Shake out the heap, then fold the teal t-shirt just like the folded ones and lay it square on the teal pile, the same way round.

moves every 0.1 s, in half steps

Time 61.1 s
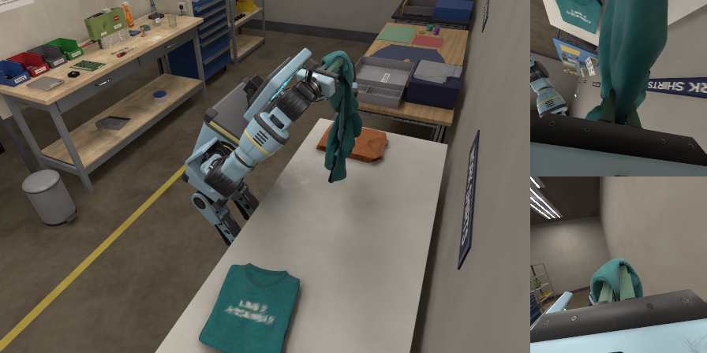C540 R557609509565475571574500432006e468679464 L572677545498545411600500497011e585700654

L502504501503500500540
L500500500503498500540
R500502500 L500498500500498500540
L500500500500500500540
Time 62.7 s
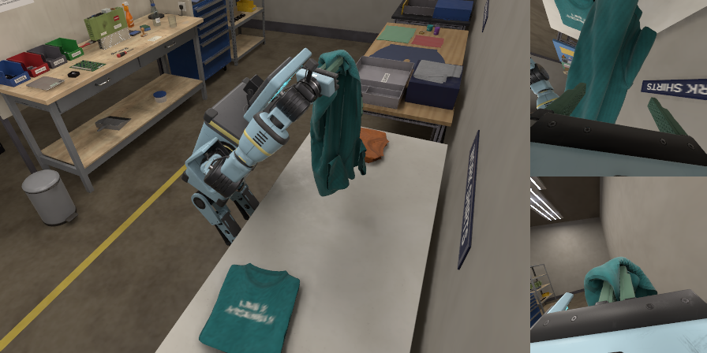C540 R556608509565474571574500433006e468679464 L573679547498547412600500497110e585701655

R502484504 L517506556500502500500
R504480508501502498500 L521508575497502500500
R506476512504502498500 L523510586497504500500
R506476512504502498500 L524516592497504500500e482534585
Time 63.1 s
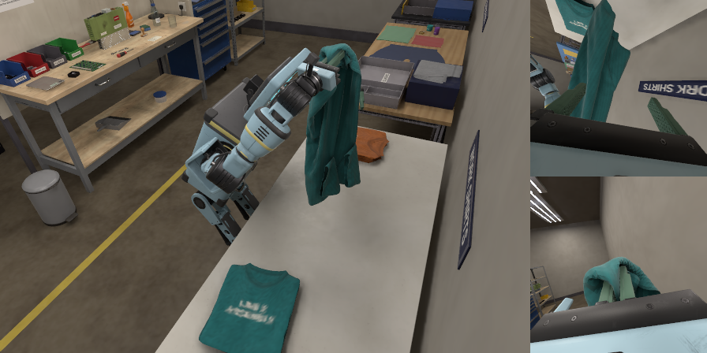C540 R557603510565472570573500432006e469676466 L578680564496545411600500495110e584707668

R505478511502502497500 L520520590497504500500
R504480512502502497500 L518522586497504500500
R505482513504502498500e514496508 L516524582496504499500
R507486517e514498508 L517530577496504499500
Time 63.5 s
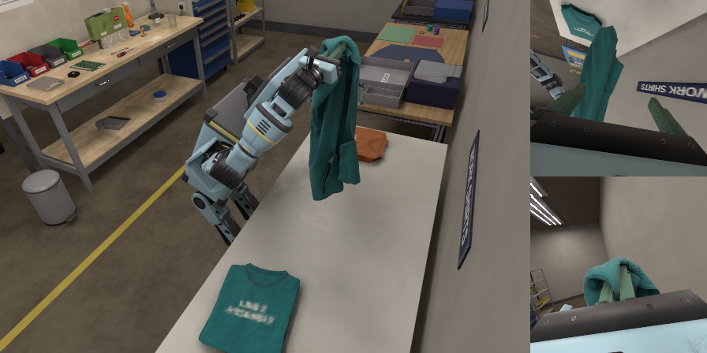C540 R558600513566470569572500431006e472674468 L581685581494542410600500493110e578715686

R509488518502502497500 L513536575494502501500
R506486519502502497500 L512544574493502500500
R506488523503502500500 L510552570493502500500
R507488525503504500500 L508560569492502501500
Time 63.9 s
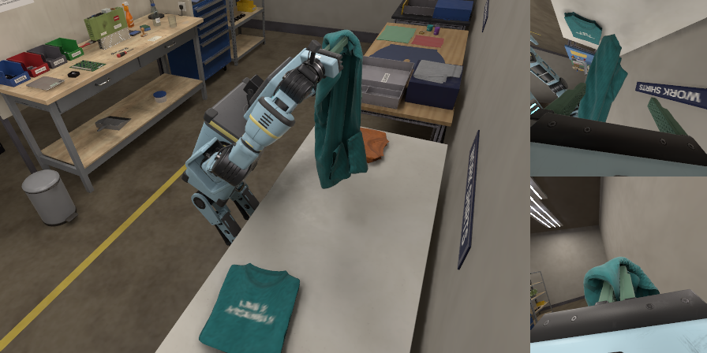C540 R560597518567468567571501430006e473673470 L584696599492536407600500491110e565722704

R511490527 L506566568492502501500
R509492528502502497500 L504572564494504501500
R510492531502502497500 L504580561493504500500e400446560
R511494527501502498500 L503578556493502500500
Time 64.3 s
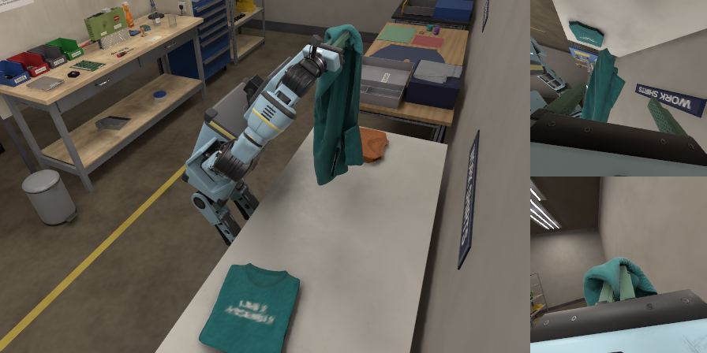C540 R562595524567466566570500429006e475670472 L585711612490531406599500490110e543715720

R507496525501502498500 L501564544493500500500
R507498522 L500558534e466498513
R506498516503502500500 L499546526498502499500e482520509
R505498511 L500530517497502500500e487520508
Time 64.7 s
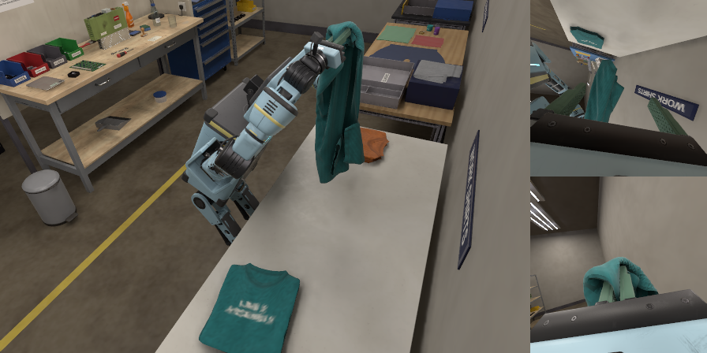C540 R564595529568465564569500428006e476669474 L585724621490527404599500489110e533714724

L499516509e496512502
Le500506500
hold
hold
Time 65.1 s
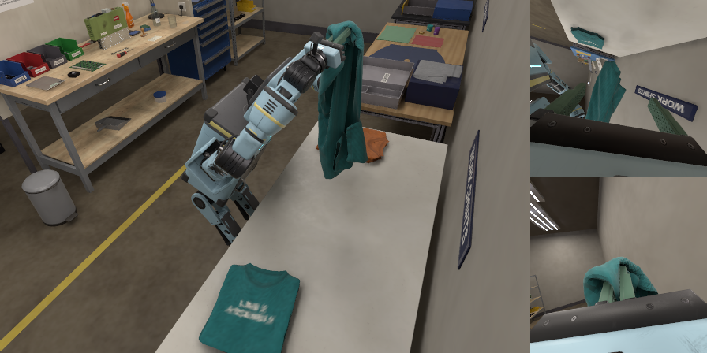C540 R564595529568465564569501428006e476669474 L585725621489527404599500489110e532715725

hold
hold
hold
hold
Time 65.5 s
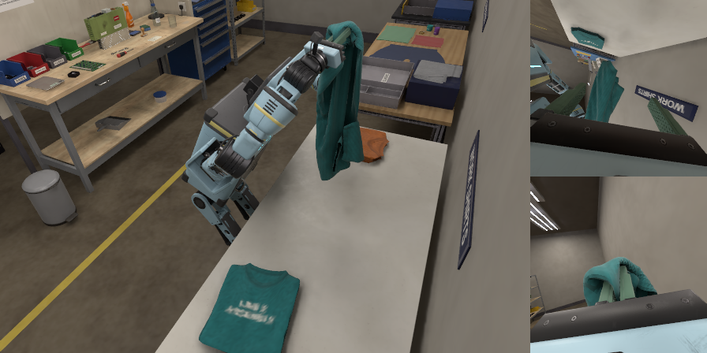C540 R564595529568465564569501428006e476669474 L585725621489527404599500489110e532715725

hold
R499542494491500506500
R496586488483500515500
R494602481483500517500e475542458
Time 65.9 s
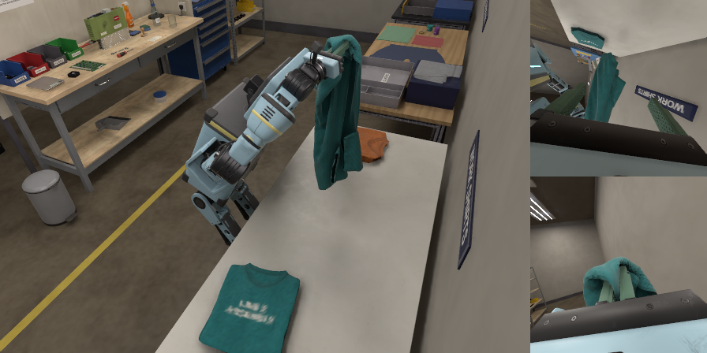C540 R563607527570475567569500428006e472671470 L585725622489527404599500489110e532715725

R491576484488500514500e488538468
R506470509506500495500
R517356539524500473500
R521314554531500466500 L502502504
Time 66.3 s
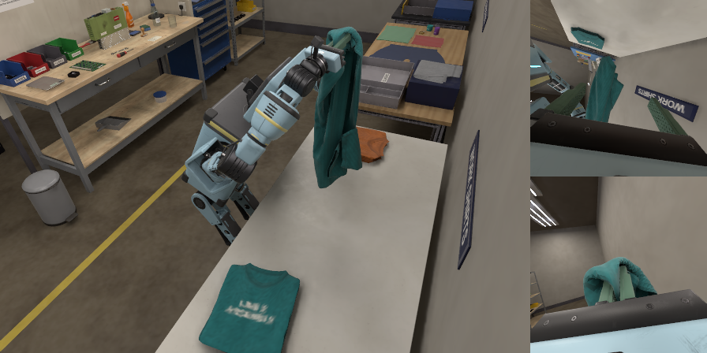C540 R564599529568467565569499428006e478672472 L585725621489527404599500489110e532715725

R514370536524500476500
hold
R492554477493502510500
R481644460474500526500
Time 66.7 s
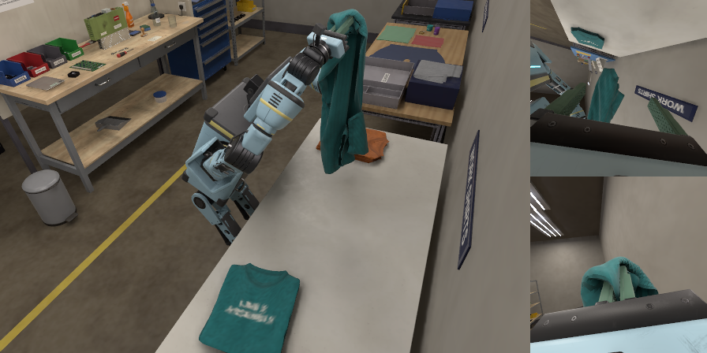C540 R565592531567462564569500427006e482668478 L585726622489527404599500489110e532715725

R478688451467500533500e419560414
R484646464473500528500
R492564487
R506460516506500495500
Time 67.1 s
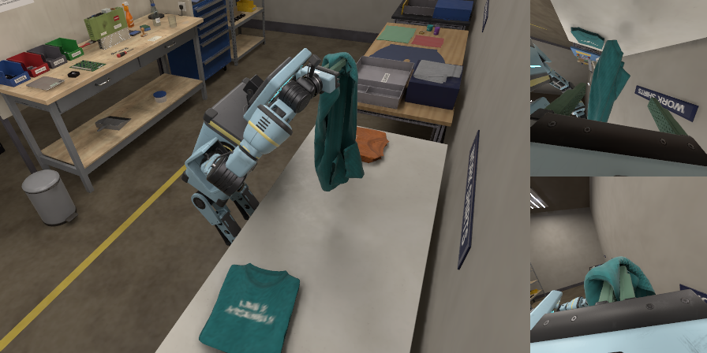C540 R562615525571481568569500427006e470678465 L585725621489527404599500489110e532715725

R518366537523500477500
R520314548531498466500
R519344540529500469500
R510420517
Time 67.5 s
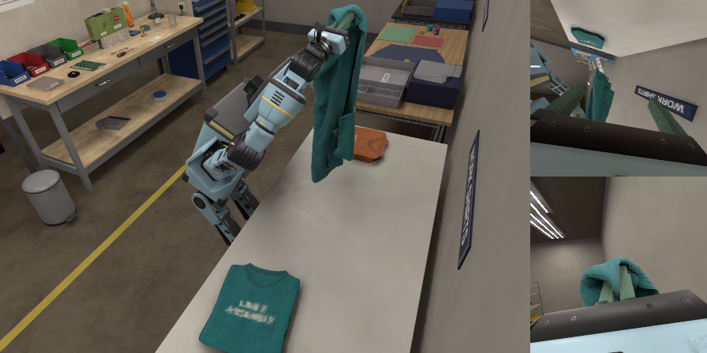C540 R567583535564455562569499428006e484667480 L585726622489527404599500489110e532715725

R497514491499502502500
R482612466482502519500e444536434
R480676452471500531500e419554414
R480674455470500533500e427552430
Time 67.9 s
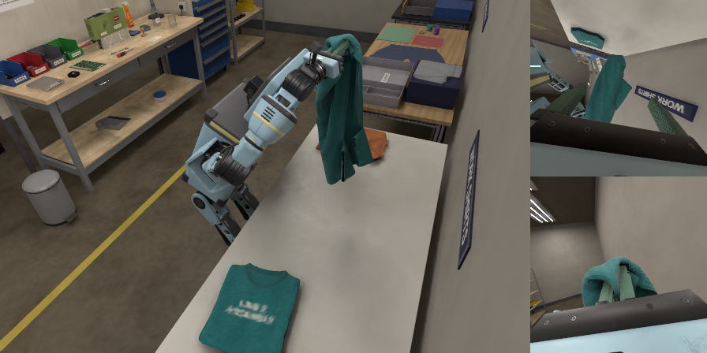C540 R564604528569471566569500427006e475673470 L585726621489527404599500489110e532716725

R489600478481500521500
R500514500495500504500
R507440515509498491500
R509402518516498484500
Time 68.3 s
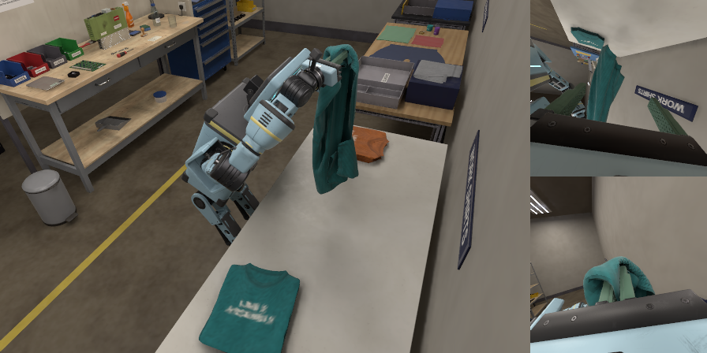C540 R563608527570476567569500428006e472676467 L585726621489527404599500489110e532715725

R508404520516500484500
R506428516512502486500
R504462508
R502490501
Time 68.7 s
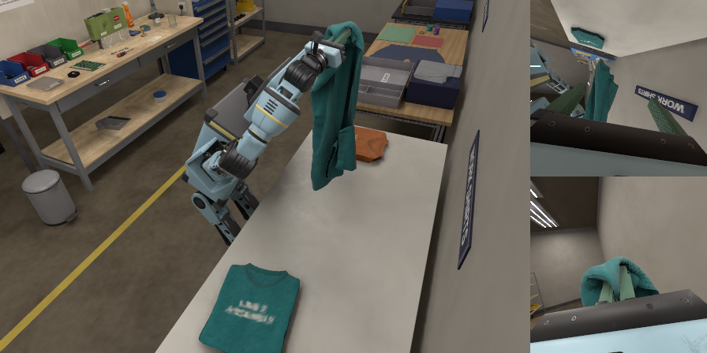C540 R564595530568466565569499427006e479671474 L585726622489527404599500489110e532715725

hold
hold
hold
hold
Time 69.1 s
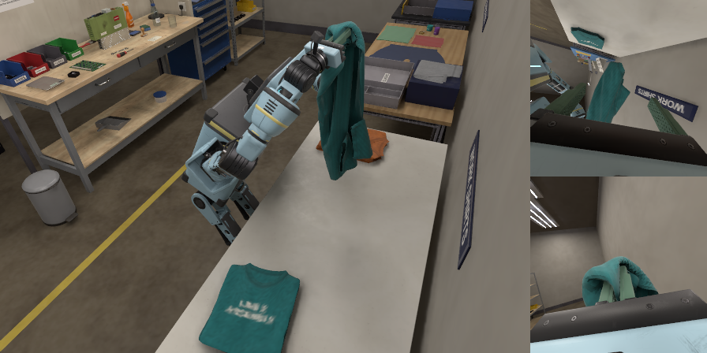C540 R564595530568466565569499427006e478670474 L585726621489527404599500489110e532715725

hold
hold
hold
hold
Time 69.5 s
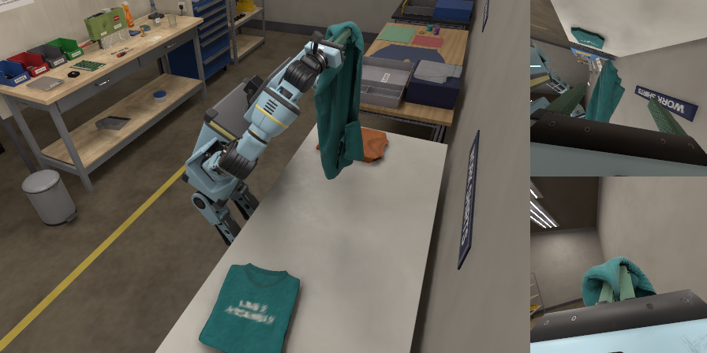C540 R564595530568466565569499427006e478670474 L585726621489527404599500489110e532715725

hold
hold
hold
hold
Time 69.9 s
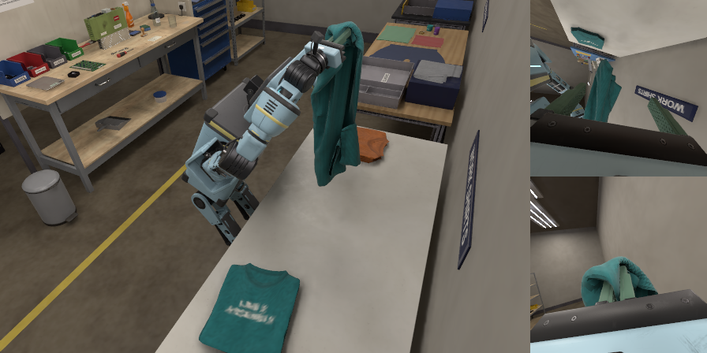C540 R564595530568466565569499427006e478671474 L585726621489527404599500489110e532715725

hold
hold
hold
hold
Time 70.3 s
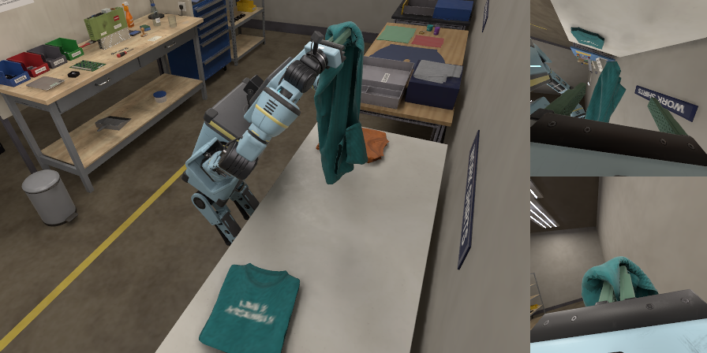C540 R564595530568466565569499427006e478671474 L585726621489527404599500489110e532715725

hold
hold
hold
hold
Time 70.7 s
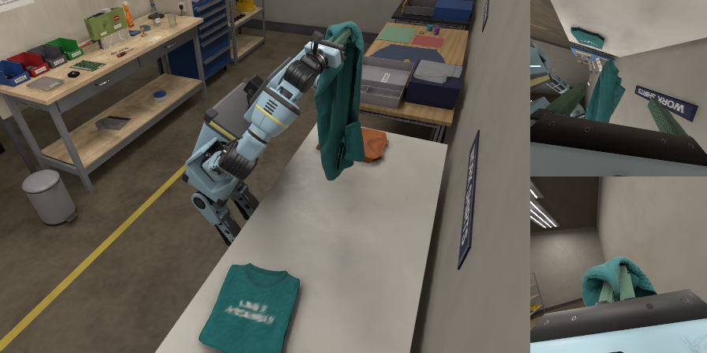C540 R564595530568466565569499427006e478671474 L585726621489527404599500489110e532715725

hold
hold
hold
hold
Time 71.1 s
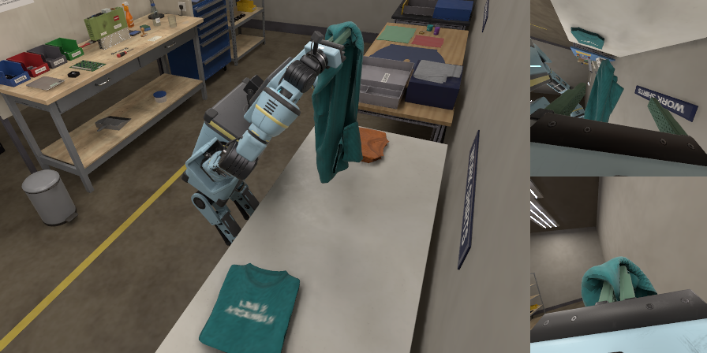C540 R564595530568466565569499427006e478671474 L585726621489527404599500489110e532715725

hold
hold
hold
hold
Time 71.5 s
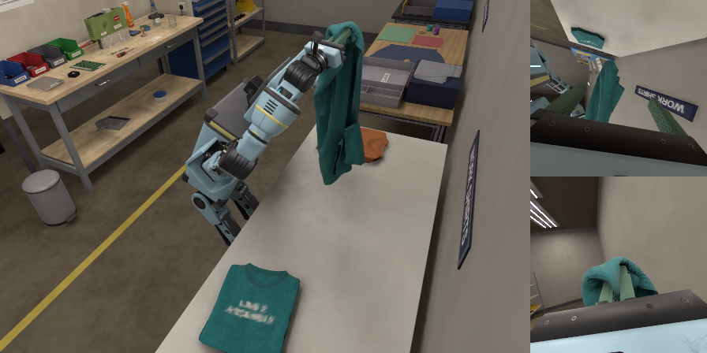C540 R564595530568466565569499427006e478671474 L585726621489527404599500489110e532715725

hold
hold
hold
hold
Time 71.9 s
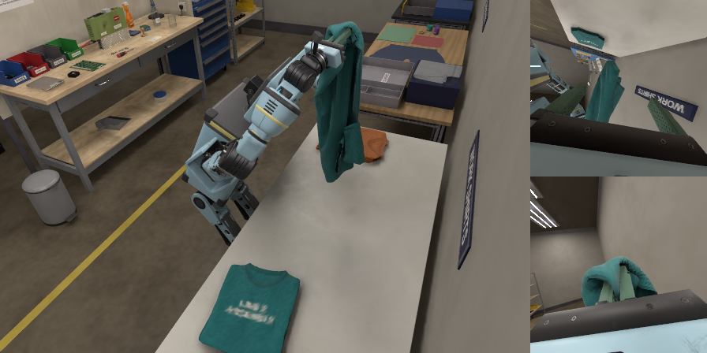C540 R564595530568466565569499427006e478671474 L585726621489527404599500489110e532715725

hold
hold
hold
hold
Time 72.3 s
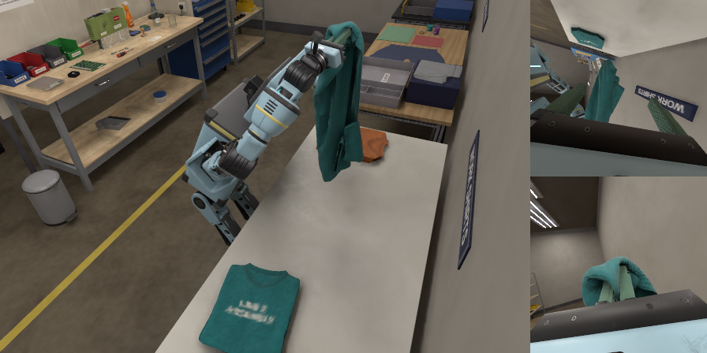C540 R564595530568466565569499427006e478671474 L585726621489527404599500489110e532715725

hold
hold
hold
hold
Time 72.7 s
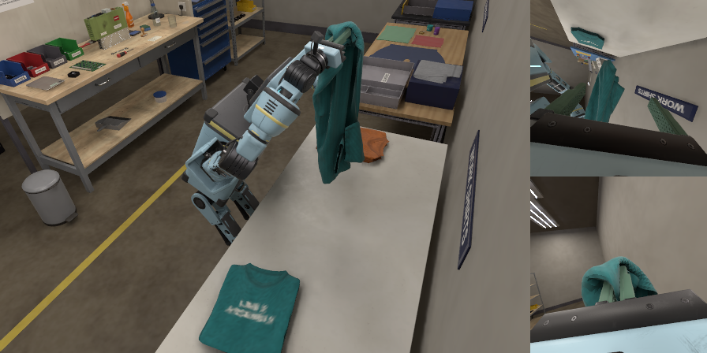C540 R564595530568466565569499427006e478671474 L585726621489527404599500489110e532715725

hold
hold
hold
hold
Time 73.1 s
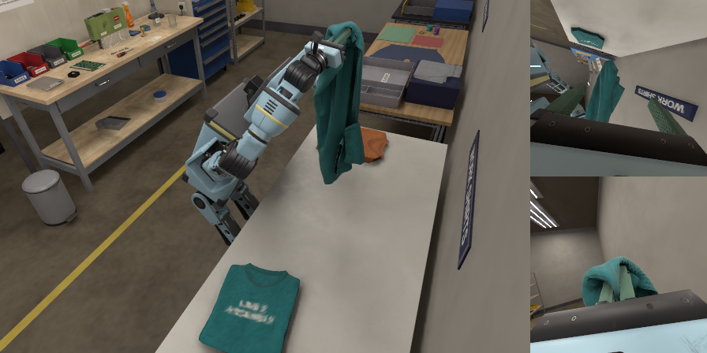C540 R564595530568466565569499427006e478671474 L585726621489527404599500489110e532715725

hold
hold
hold
hold
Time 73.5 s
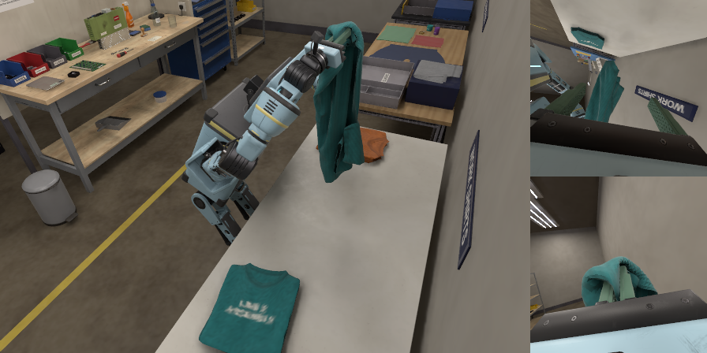C540 R564595530568466565569499427006e478671474 L585726621489527404599500489110e532715725

hold
hold
hold
hold
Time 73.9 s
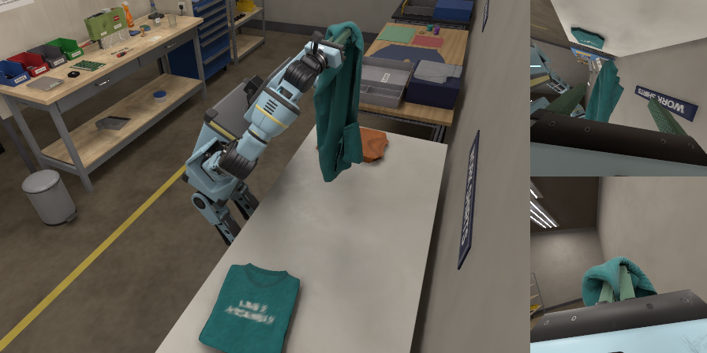C540 R564595530568466565569499427006e478671474 L585726621489527404599500489110e532715725

hold
hold
hold
hold
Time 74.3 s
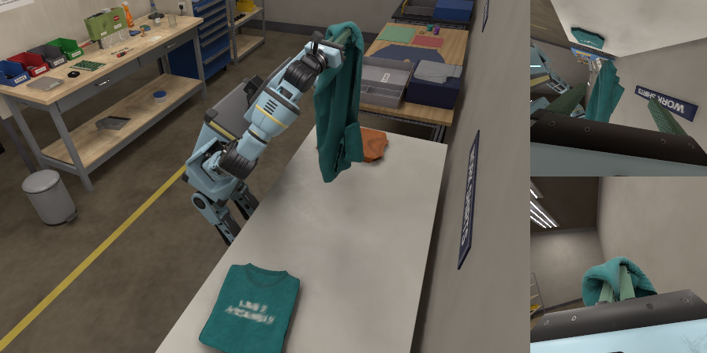C540 R564595530568466565569499427006e478671474 L585726621489527404599500489110e532715725

hold
hold
hold
hold
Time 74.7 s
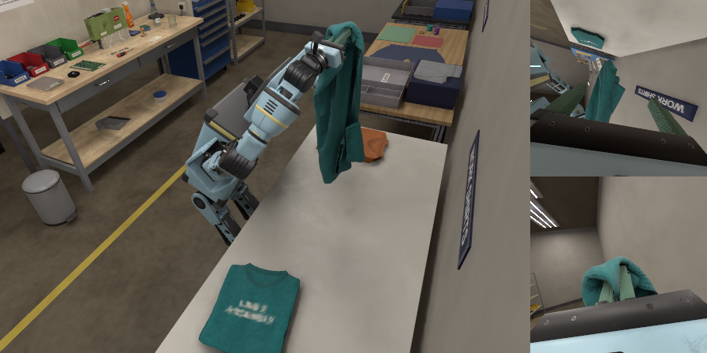C540 R564595530568466565569499427006e478671474 L585726621489527404599500489110e532715725

hold
hold
hold
hold
